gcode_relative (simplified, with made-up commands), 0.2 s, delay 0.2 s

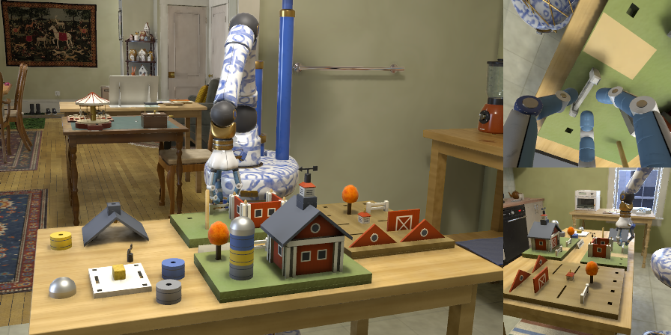R 422 -36 53, 0 0 -100, 93 38 0, 26, tips 0 -21 147, 18 11 147, -18 10 147. Base. Camera 2021 96 488, -98 -3 -21, -3 100 2

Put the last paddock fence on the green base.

G91 G1 X-7.9 Y43.5 Z17.4 A0.5 B-0.1 C0.0 S26.1
